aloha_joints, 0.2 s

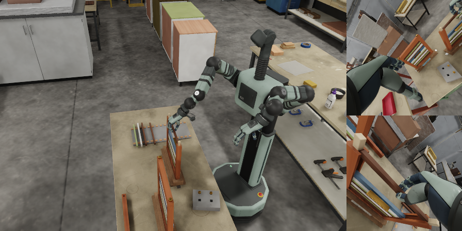R joints 131 -10 23 81 33 -14 20, 626 -88 329, 1 1 -100, 95 -33 0, 7, tips 12 30 104, 20 50 105, 6 50 105, -8 36 47. L joints 158 39 29 67 56 -48 -77, 539 382 576, 0 0 -100, -95 33 0, 81, tips 13 10 103, 18 -89 104, 3 -89 105, -11 -90 102. Torso joints 809. Base. Camera 1321 995 1422, -43 -67 -61, -85 53 2
[2.757, 0.676, 0.501, 1.163, 0.977, -0.837, -1.352, 1.00, 0.013, 0.010, 0.103, 0.018, -0.089, 0.104, 0.003, -0.089, 0.105, -0.011, -0.090, 0.102, 2.285, -0.168, 0.398, 1.421, 0.585, -0.241, 0.342, 0.09, 0.012, 0.030, 0.104, 0.020, 0.050, 0.105, 0.006, 0.050, 0.105, -0.008, 0.036, 0.047, 0.809, 0.000, 0.000, 0.000]

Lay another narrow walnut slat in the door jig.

[2.755, 0.676, 0.502, 1.161, 0.976, -0.838, -1.352, 1.00, 0.013, 0.010, 0.103, 0.018, -0.089, 0.104, 0.003, -0.089, 0.105, -0.011, -0.090, 0.102, 2.232, -0.190, 0.386, 1.443, 0.589, -0.145, 0.379, 0.00, 0.013, 0.041, 0.100, 0.019, 0.045, 0.103, 0.005, 0.044, 0.103, -0.008, 0.035, 0.047, 0.809, 0.000, 0.000, 0.000]
